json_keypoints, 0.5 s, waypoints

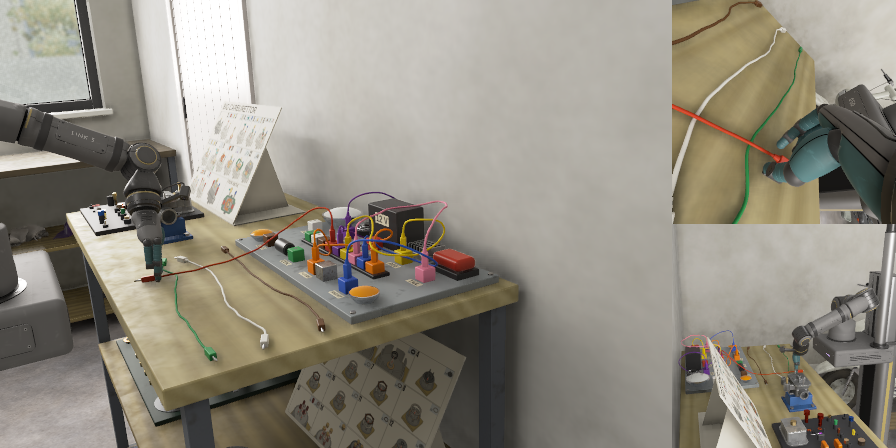R 348 165 14, 0 -1 -100, -28 -96 1, 12, tips 13 22 105, 13 57 105, 5 36 62. Base. Camera 137 -942 378, 45 85 -26, 87 -48 -6
{"arm": {"points": [347.7, 166.1, 134.4, 352.5, 180.9, 14.3, 343.4, 149.9, 14.5], "thumb": [12.9, 21.6, 104.6], "index": [13.0, 57.1, 105.5], "middle": [5.0, 36.0, 61.6]}, "base": [0.0, 0.0, 0.000]}

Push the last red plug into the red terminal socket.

{"arm": {"points": [351.9, 165.0, 145.3, 352.3, 181.2, 25.3, 344.0, 149.7, 25.5], "thumb": [13.0, 21.2, 104.6], "index": [13.0, 56.5, 105.4], "middle": [4.7, 36.2, 62.0]}, "base": [-0.1, 0.0, 0.000]}
